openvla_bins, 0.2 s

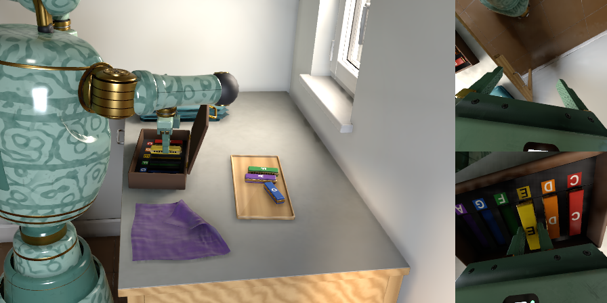R -204 -13 1712, -5 88 47, -2 -47 88, 26. L -561 -302 1773, -4 88 47, -82 -30 49, 110. Base. Camera 1617, 4 -88 -47

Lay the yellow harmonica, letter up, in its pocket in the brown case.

129 132 132 128 128 128 0 128 128 128 128 128 128 255 128 128 128
